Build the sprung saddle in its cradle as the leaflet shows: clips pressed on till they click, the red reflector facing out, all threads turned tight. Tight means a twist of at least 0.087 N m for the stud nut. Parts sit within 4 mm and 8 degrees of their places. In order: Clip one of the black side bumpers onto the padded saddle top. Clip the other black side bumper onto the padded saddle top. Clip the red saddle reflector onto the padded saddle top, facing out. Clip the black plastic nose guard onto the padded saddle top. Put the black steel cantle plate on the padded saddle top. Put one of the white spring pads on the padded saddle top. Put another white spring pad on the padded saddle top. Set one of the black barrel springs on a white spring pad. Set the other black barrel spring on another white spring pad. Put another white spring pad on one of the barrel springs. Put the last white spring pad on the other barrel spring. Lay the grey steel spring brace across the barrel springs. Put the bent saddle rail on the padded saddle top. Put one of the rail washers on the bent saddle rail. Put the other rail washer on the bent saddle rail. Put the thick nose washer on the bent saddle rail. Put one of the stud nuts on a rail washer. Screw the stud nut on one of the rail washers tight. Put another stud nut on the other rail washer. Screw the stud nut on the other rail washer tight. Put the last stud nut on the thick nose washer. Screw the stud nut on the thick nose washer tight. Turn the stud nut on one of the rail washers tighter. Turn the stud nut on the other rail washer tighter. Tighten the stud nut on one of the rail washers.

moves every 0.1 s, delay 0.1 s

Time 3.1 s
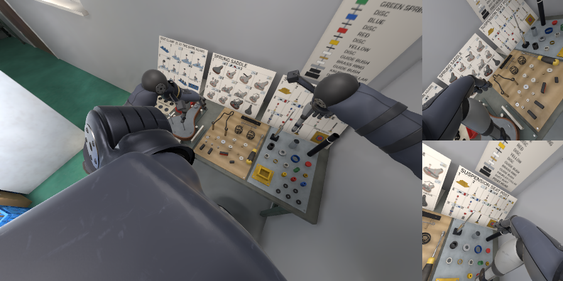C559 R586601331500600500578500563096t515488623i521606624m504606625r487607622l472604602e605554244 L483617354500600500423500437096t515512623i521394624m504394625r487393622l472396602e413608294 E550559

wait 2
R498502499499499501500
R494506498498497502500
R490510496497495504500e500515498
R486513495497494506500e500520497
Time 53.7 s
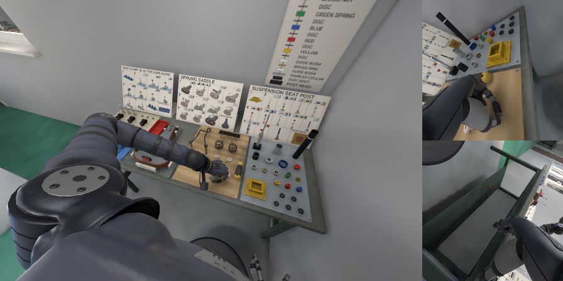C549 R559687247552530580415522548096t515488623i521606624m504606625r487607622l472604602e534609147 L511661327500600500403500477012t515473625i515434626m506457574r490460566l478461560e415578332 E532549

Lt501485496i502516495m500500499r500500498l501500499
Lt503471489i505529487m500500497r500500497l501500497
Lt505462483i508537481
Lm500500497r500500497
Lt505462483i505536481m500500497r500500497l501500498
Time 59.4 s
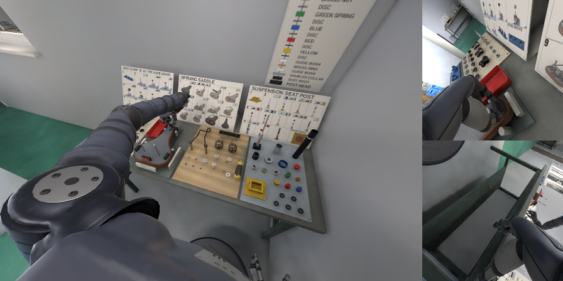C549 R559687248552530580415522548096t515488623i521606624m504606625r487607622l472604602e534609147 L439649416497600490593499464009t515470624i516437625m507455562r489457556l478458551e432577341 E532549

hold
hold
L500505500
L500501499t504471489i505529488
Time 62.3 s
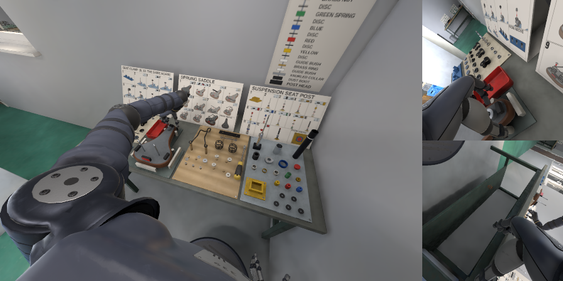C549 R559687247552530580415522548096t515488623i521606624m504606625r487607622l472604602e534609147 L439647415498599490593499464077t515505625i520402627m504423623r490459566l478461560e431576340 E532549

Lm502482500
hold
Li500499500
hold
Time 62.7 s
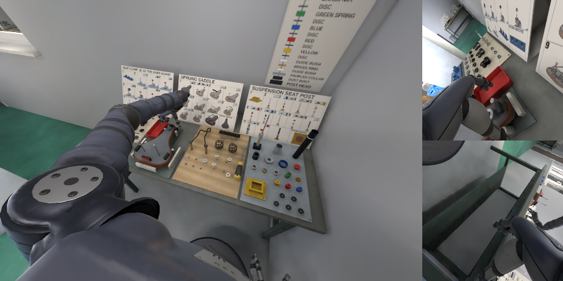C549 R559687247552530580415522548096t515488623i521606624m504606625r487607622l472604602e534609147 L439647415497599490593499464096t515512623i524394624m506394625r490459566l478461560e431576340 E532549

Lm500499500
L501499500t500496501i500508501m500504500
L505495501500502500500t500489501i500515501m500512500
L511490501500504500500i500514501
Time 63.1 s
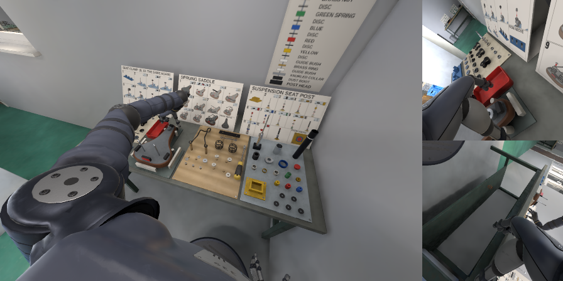C549 R559687247552530580415522548096t515488623i521606624m504606625r487607622l472604602e534609147 L440646415497599490593499463092t515508624i524402625m506399625r490459566l478461560e431575340 E532549

L521489502500508500500t500487500i500512500m500512500
L532490502501511500500t499488500i500512500m500512500
L542492502501515500500t500487500i500512500m500512500e510495505
L548493502501518500500t500486500i500512500m500512500
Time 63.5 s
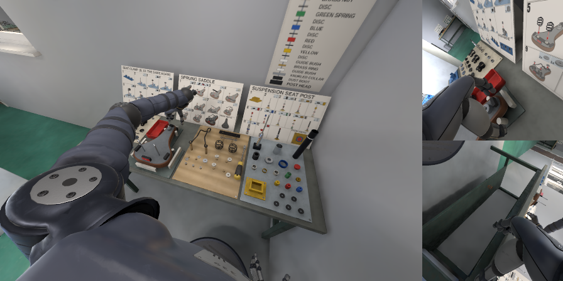C549 R559687247552530580415522548096t515488623i521606624m504606625r487607622l472604602e534609147 L453642416496600491586499448061t515492624i524418625m506414625r490459566l478461560e433574342 E532549

L551495502501521500500t500488500i500505500m500511500
L552497501501523500500t500497500i500504500m500505500
L552499499501525500500t500498500i500502500m500504500
L553500498501526499500t500499500
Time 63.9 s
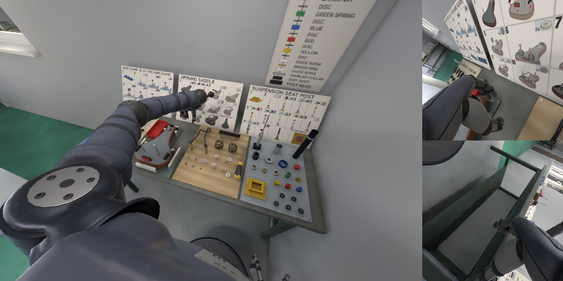C549 R559687247552530580415522548096t515488623i521606624m504606625r487607622l472604602e534609147 L475640417493600494564500423044t515484624i524425625m506424625r490459566l478461560e439574343 E532549

L552501497501526499500t501485498i499508499m500508498r500500498l501499498
L552503495501526499500t500497500i500502500m500502500r501500500l501500500e514500503
L551504493502525500500t500501500i500499500m500499500
L551505492502525500500r500500501
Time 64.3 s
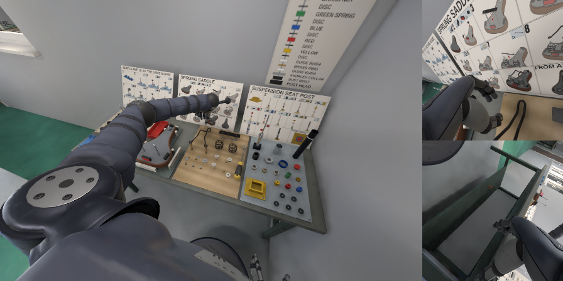C549 R559687247552530580415522548096t515488623i521606624m504606625r487607622l472604602e534609147 L497641415492600499530501405035t515477624i523428625m506427625r490460566l479461559e445574344 E532549

L551507491501525499500
L550509490501524499500
L548511490501522499500e521505500
L546514489501520500500e523505499
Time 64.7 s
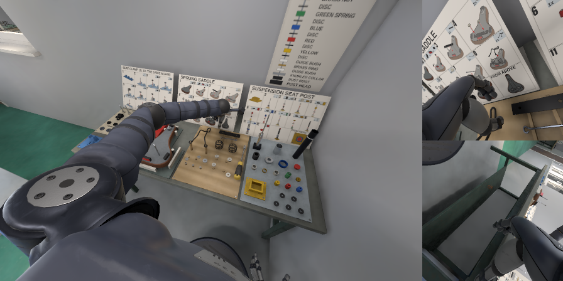C549 R559687247552530580415522548096t515488623i521606624m504606625r487607622l472604602e534609147 L519645411493600503495502400040t515481624i523426625m506425625r490460566l479461560e453577344 E532549

L540516490501517500500e522507497
L531518491501513499500
L519518494501509499500
L509517497500506499500
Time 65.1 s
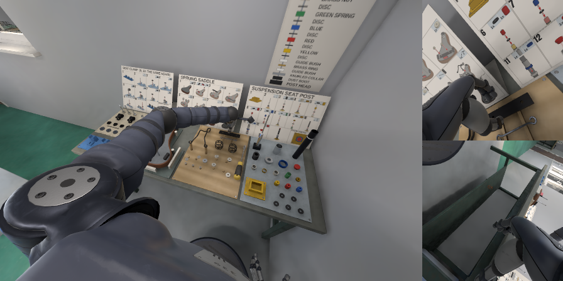C549 R559687247552530580415522547096t515488623i521606624m504606625r487607622l472604602e534609147 L532652407494600505476504403040t515481624i523426625m506425625r490460566l479461560e460580343 E532549

L503509499
hold
L500500500
hold
L500501500
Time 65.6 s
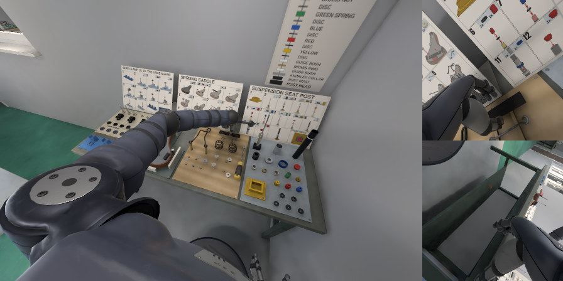C549 R559687247552530580415522548096t515488623i521606624m504606625r487607622l472604602e534609147 L533655407495600505472504404040t515481624i523426625m506425625r490460566l479461560e462582342 E532549

L499505501
L499509501501500501500
L499512501
L500513500
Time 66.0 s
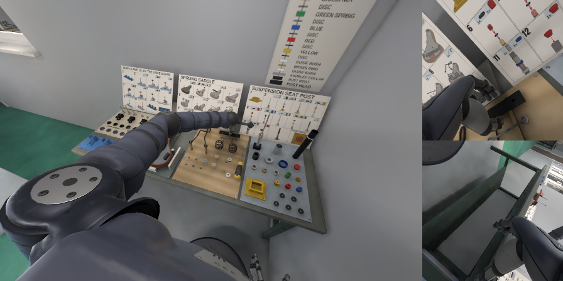C549 R559687247552530580415522548096t515488623i521606624m504606625r487607622l472604602e534609147 L533659407494600506472504404040t515481624i523426625m506425625r490460566l479461560e464584341 E532549

L500511500
L500507500
L500503501
L500502500
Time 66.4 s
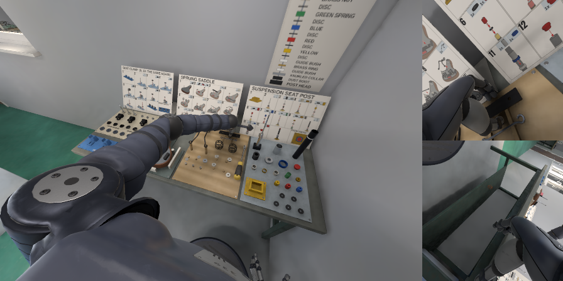C549 R559687247552530580415522548096t515488623i521606624m504606625r487607622l472604602e534609147 L533662407494600506472504404041t515481624i523426625m506425625r490460566l479461560e465585340 E532549

Lt500499500
Lt500495500i500504500m500504500
Li500505500m500505500
hold
Lt500495500i500505500m500505500
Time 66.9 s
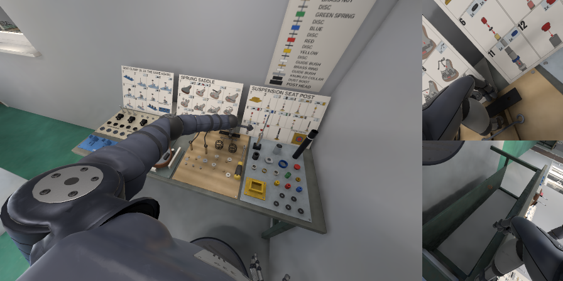C549 R559687248552530580415522548096t515488623i521606624m504606625r487607622l472604602e534609147 L533662407494600506472504404035t515479624i523430625m506429625r490460566l479461560e465585341 E532549

Li500505500m500505500
Lt501495500i500505500m500505500
Lt501495500i500505500m500505500
Lt501494500i500505500m500505500
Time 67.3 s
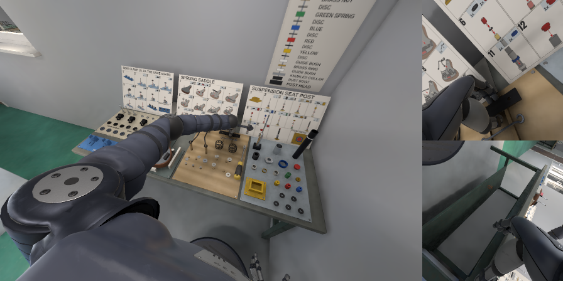C549 R559687248552530580415522548096t515488623i521606624m504606625r487607622l472604602e534609147 L533662407494600506472504404027t514477625i523435625m506434625r490460566l479461560e465585341 E532549

Lt501499500i500505500m501500500
Lt501494499i500501499m500501499
Lt501490497i499503498m500503498r500500498l500499498
Lt501485497i499504498m499505498r500500497l501500497
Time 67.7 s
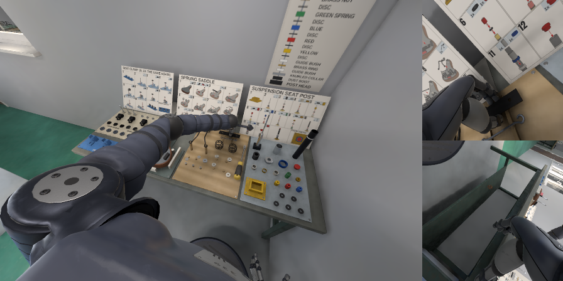C549 R559687248552530580415522548096t515488623i521606624m504606625r487607622l472604602e534609147 L533662407494600506472504404025t515477625i524437625m506436625r490460566l479461559e465585340 E532549

Lt501487497
Li499505499r500500497l501500497
Lm500505498r500500497
Ll500500497
Li500506498r500500497l500500498
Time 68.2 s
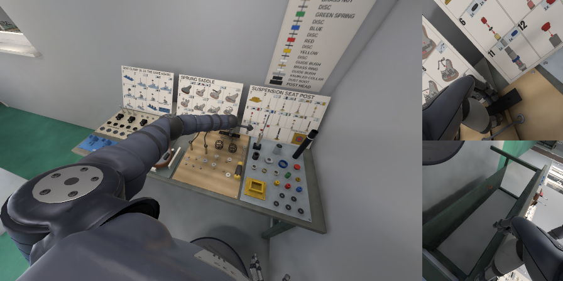C549 R559687247552530580415522548096t515488623i521606624m504606625r487607622l472604602e534609147 L533662407494600506472504404024t514475624i523437625m506436625r490460561l479461555e465585340 E532549

L499501501
L499497501r500499497l500499498
L499492501
L499484500
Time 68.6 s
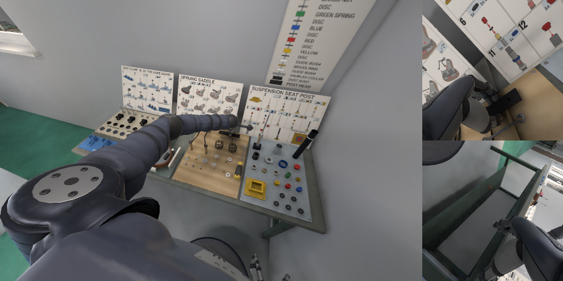C549 R559687247552530580415522547096t515488623i521606624m504606625r487607622l472604602e534609147 L533661407494600506472504404023t515475624i524437625m506436625r490459558l479460553e464585340 E532549

L497478499i499505499r500499498l500499499
L489471496e478484508
L479468494e467480508
L467469491r499499499l500499499
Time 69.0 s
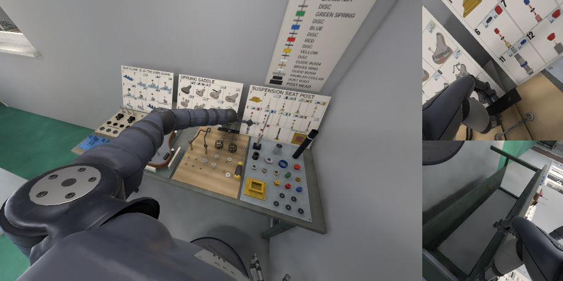C549 R559687247552530580415522548096t515488623i521606624m504606625r487607622l472604602e534609147 L529651406494600507472505404024t515475624i524437625m506436625r490458557l478459552e459581343 E532549

L459472488
L453475486
L452478485
L451482484
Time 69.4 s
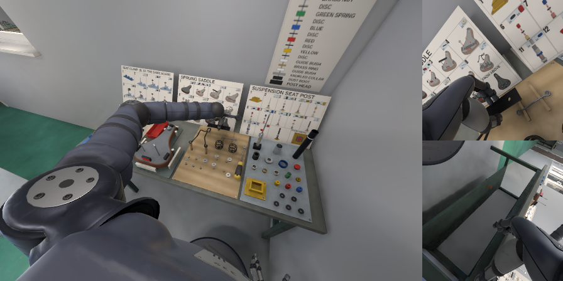C549 R559687247552530580415522547096t515488623i521606624m504606625r487607622l472604602e534609147 L512640401494600507472505404024t515475624i524437625m506436625r490458556l478458551e439574343 E532549

L451485483
L451486483e452483481
L450487482e456482479
L450489480
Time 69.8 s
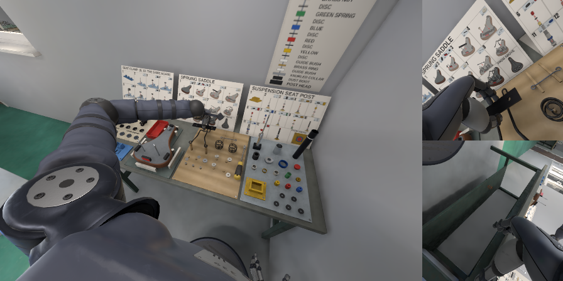C549 R559687247552530580415522547096t515488623i521606624m504606625r487607622l472604602e534609147 L488632393494600507472505404024t515475624i524437625m506436625r490458556l478458551e412566334 E532549

L451490479
L451490479
L452491479
L452493478
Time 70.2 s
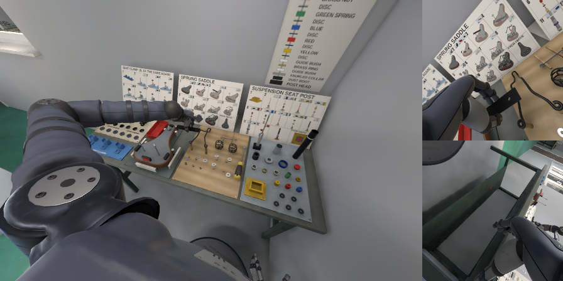C549 R559687247552530580415522548096t515488623i521606624m504606625r487607622l472604602e534609147 L467628384494600507472505404022t514474624i524436626m506438624r490458556l478458551e395559320 E532549

L452493477t501489498i499508498r500499500
L452494476
L453495476i498510497m500501500
L453496475500500501500e479482455
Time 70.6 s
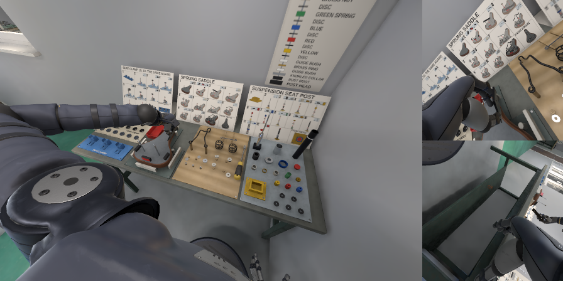C549 R559687247552530580415522548096t515488623i521606624m504606625r487607622l472604602e534609147 L447626374494600507472505404019t513472624i524435626m506441623r490457556l478458551e382549303 E532549

L454496476
L459498478
L466500481t503490498i498511497m500501500
L475502486
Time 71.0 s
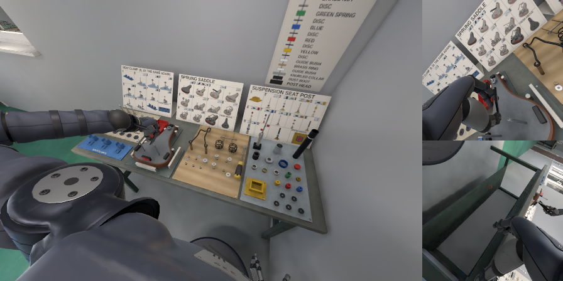C549 R559686247552530580415522547096t515488623i521606624m504606625r487607622l472604602e535608147 L429625365493600507472505404019t513473624i524436626m506442623r490457556l478458551e377541286 E532549

L483503490
L491503495
hold
L500500500
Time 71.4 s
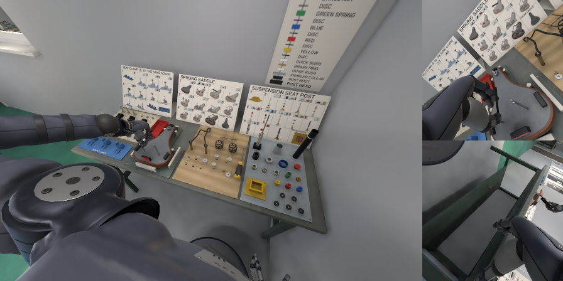C549 R559687247552530580415522547096t515488623i521606624m504606625r487607622l472604602e535608146 L424626362493600507472505404019t513473624i523436626m506443623r490457556l478458551e376539282 E532549

hold
L500499500
L500496500t504489498i499510497
L500492500
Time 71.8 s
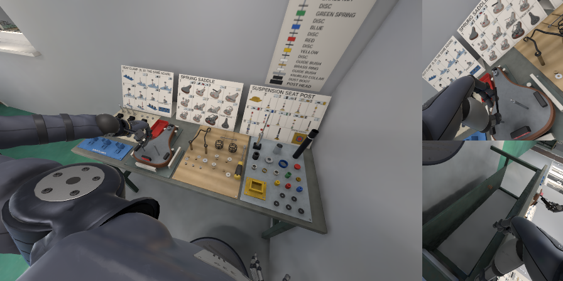C549 R559687247552530580415522548096t515488623i521606624m504606625r487607622l472604602e535608146 L424625362493600507472504404019t513473624i523436626m506443623r490457556l478458551e376539281 E532549

L500487500
L501484500
L505484505
L511486511
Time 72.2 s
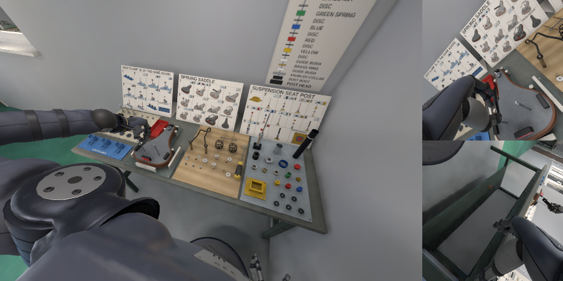C549 R559687247552530580415522548096t515488623i521606624m504606625r487607622l472604602e534608147 L425619363493600507472504404019t514473625i524436626m506443623r490457556l478458551e376537280 E532549

L518491519500499499500
L523496524
L527498528
L528499528500500499500
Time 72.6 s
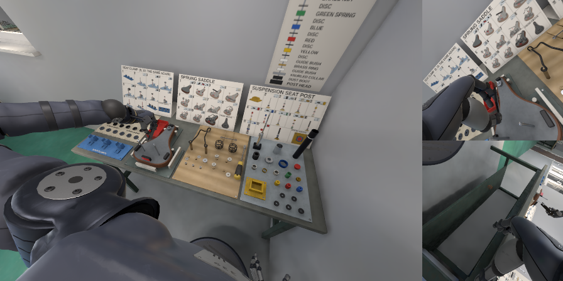C549 R559687247552530580415522548096t515488623i521606624m504606625r487607622l472604602e535608146 L434617373494600506473504404019t514473625i524436626m506443623r490457556l478458551e378542291 E532549

L528500527
L528500527500499499500
L529500527
L529501526501499499500
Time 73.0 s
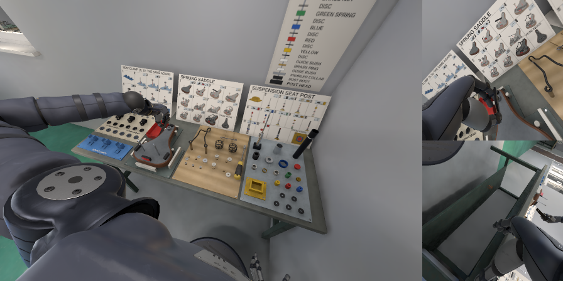C549 R559687247552530580415522548096t515488623i521606624m504606625r487607622l472604602e535608146 L446617384495600506474504404019t514473625i524436626m506443623r490457556l478458551e384550306 E532549

L529502525
L530502524501500499500
L531502523500500498500e521513528
L531503523
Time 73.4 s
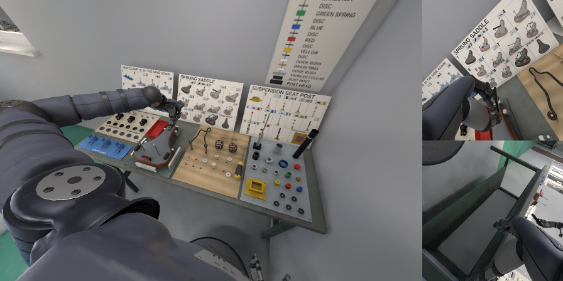C549 R559687247552530580415522547096t515488623i521606624m504606625r487607622l472604602e535608146 L458618394497600506474505404019t514473625i524436626m506443623r490457556l478458551e390556315 E532549

L532503522501499499500
L533504520501499499500
L534503519501499499500
L534504518500499499500
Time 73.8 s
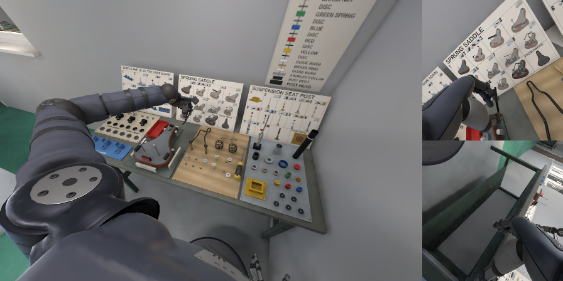C549 R559687247552530580415522548096t515488623i521606624m504606625r487607622l472604602e534609147 L473621404499600506476506403019t514473625i524436626m506443623r490457556l478458551e404563328 E532549

L535505516500499499500
L536506514501499499500
L537507511501500498500e529507516
L537507509
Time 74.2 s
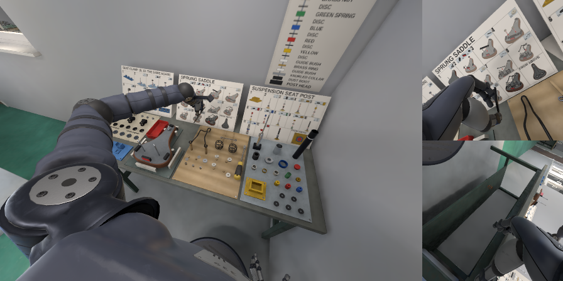C549 R559687247552530580415522548096t515488623i521606624m504606625r487607622l472604602e534609147 L487623410500600506477506403019t514473625i524436626m506443623r490457556l478458551e414567335 E532549

L537508507500499499500t504489497i498511496
L537510505500499499500
L537512502
L535513500501500499500
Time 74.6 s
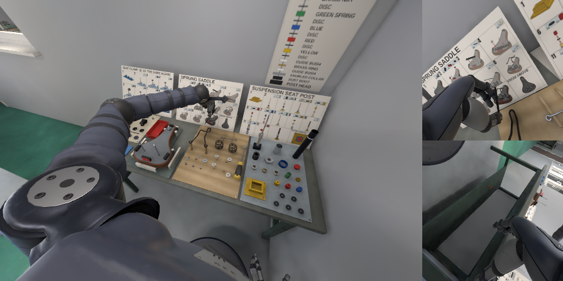C549 R559687247552530580415522548096t515488623i521606624m504606625r487607622l472604602e534609147 L505628413502600506477506403019t515473624i524436625m506443623r490457556l478458551e431572341 E532549

L532515499501499499500
L528516498
L521516498
L515515498500500499500
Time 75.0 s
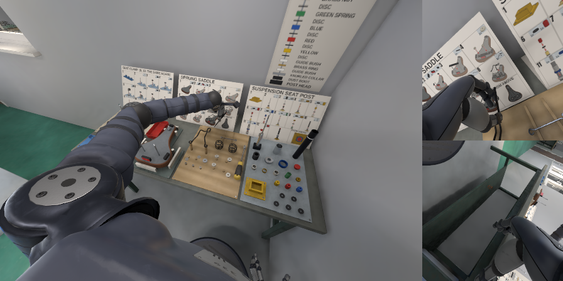C549 R559687247552530580415522548096t515488623i521606624m504606625r487607622l472604602e534609147 L516634412503600506478507403019t516474624i524436625m506443623r490457556l478458551e440575343 E532549

L508513499
L504510499
L501505499
hold
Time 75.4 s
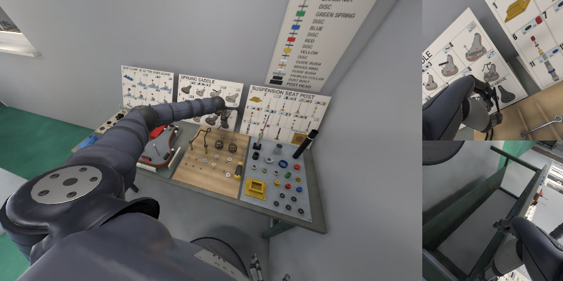C549 R559687247552530580415522548096t515488623i521606624m504606625r487607622l472604602e534609147 L520639412504600506478507403019t516474624i524436625m506443623r490457556l478458551e444579342 E532549

hold
hold
L500503500
L500506501
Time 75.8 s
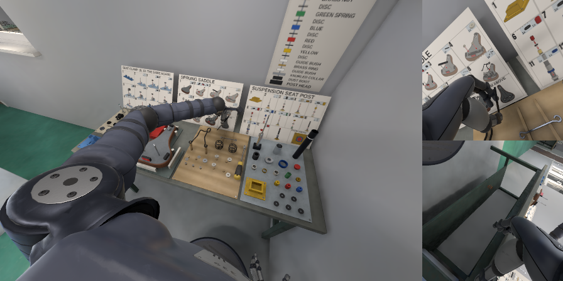C549 R559687247552530580415522548096t515488623i521606624m504606625r487607622l472604602e534609147 L519639411504600506478507403019t516474624i524436625m506443623r490457556l478458551e444579342 E532549

L500511501t502489497i498510497e503501500
L500513500
L504512498501500503500
L509511496502500506500
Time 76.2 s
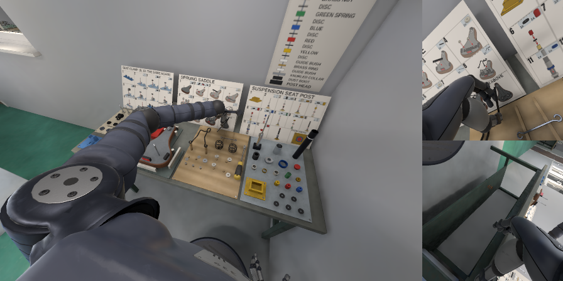C549 R559687247552530580415522547096t515488623i521606624m504606625r487607622l472604602e534609147 L520644412503600506478507403019t515474624i523436625m506443623r490457556l478458551e445580342 E532549

L514510494503500508500
L515510494503500510500
L515510494504500511500
L514511495504500512500
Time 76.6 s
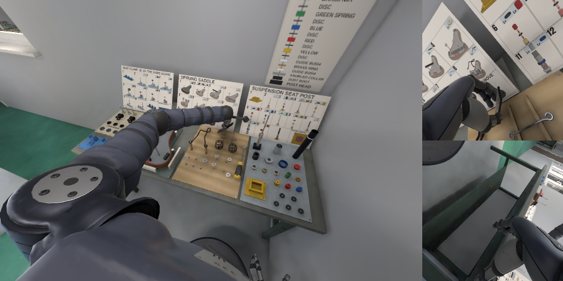C549 R559687247552530580415522548096t515488623i521606624m504606625r487607622l472604602e534609147 L525649410490599510477508403019t515474624i523436625m506443623r490457556l478458551e454582342 E532549

L513512495504500512500
L512512495504500511500
L511512495503500510500t501489498i499510497
L509513496503500509500
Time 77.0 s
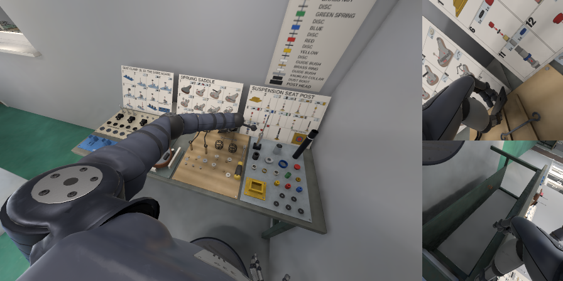C549 R559687247552530580415522548096t515488623i521606624m504606625r487607622l472604602e534609147 L530655408472595516475509404019t515473624i523436625m506443623r490457556l478458551e469585340 E532549

L507511497502500507500
L505509497502500505500
L503506499501500503500
L502506499501500502500
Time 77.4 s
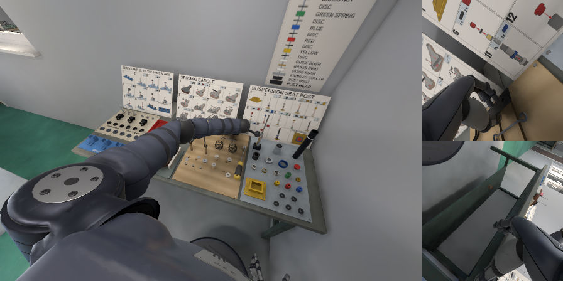C549 R559687247552530580415522548096t515488623i521606624m504606625r487607622l472604602e534609147 L532659407465592519475510404019t514473624i524436625m506443623r490457556l478458551e476587337 E532549

L502506499
L502506499
hold
hold
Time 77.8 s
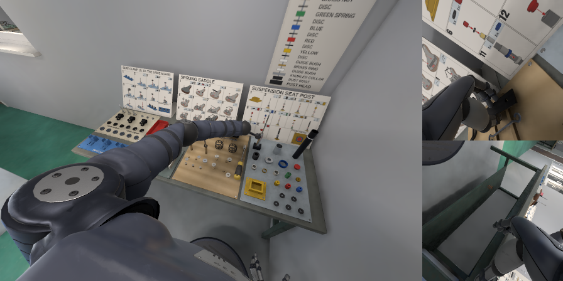C549 R559687247552530580415522548096t515488623i521606624m504606625r487607622l472604602e534609147 L533661407464591519475510404019t514473624i524436625m506443623r490457556l478458551e478588336 E532549

hold
Lt502494499i499505499
Lt500501500i500501500
Lt500502500i500499500m500498500
Lt500503500i500497500m500497500
Lt500503500i500496500m500495501
Lt501506500i500493500m500490501r500501502l500501501
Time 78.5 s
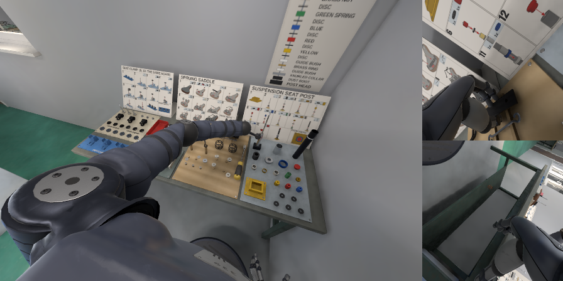C549 R559687247552530580415522548096t515488623i521606624m504606625r487607622l472604602e534609147 L533661406464591519475510404025t514476625i524433626m506440623r490457556l478458551e478588336 E532549

Lt501503500m500489502r500500504l501503503
Lm500489502r500501504l500501504
Lm500494501r500503504l500501503
Lt500499500r500502504l500499504
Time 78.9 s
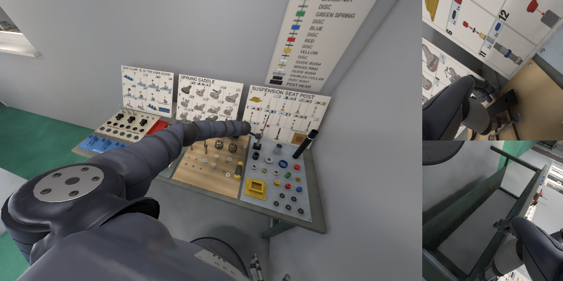C549 R559687247552530580415522548096t515488623i521606624m504606625r487607622l472604602e534609147 L533661406464591519475510404037t515480625i524428626m506428625r490458560l478460554e478588336 E532549

L500497500r500501504l501501505
L500491500r500500504
L499488500498502497500t500502500i500498500m500499500r500500502
L498490502495505491500r500500502e476491510
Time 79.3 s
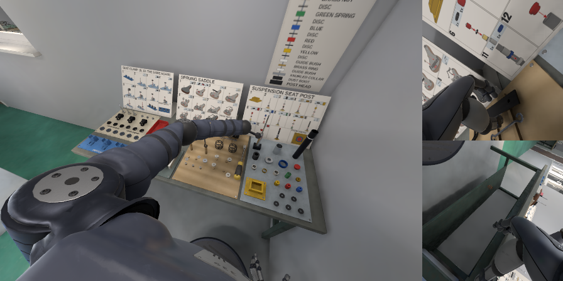C549 R559687247552530580415522548096t515488623i521606624m504606625r487607622l472604602e534609147 L533658406465592519474510404037t515479625i524427626m506427625r490460565l479461559e476587337 E532549

L496494503492507486500r500500501
L495495503490508484500
L496496502491508485500
L497496502494507487500
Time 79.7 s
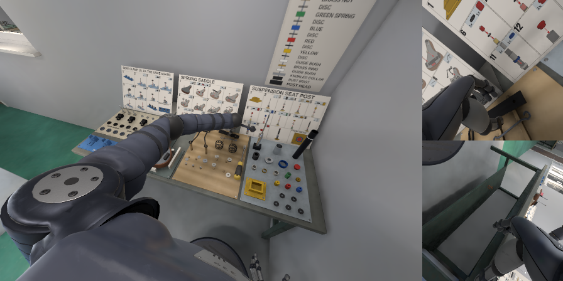C549 R559687247552530580415522548096t515488623i521606624m504606625r487607622l472604602e534609147 L532656407487599510465504407040t515481625i524426626m506426625r490460566l479461559e463585341 E532549

L499497501496504491500
hold
hold
hold
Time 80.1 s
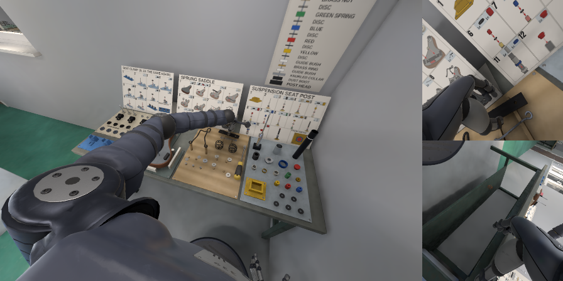C549 R559687247552530580415522548096t515488623i521606624m504606625r487607622l472604602e534609147 L532655407495600506462504408040t515481625i524426626m506426625r490460566l479461559e459585341 E532549

hold
L499505500500501500500
L499510499
L500514499
L500514499
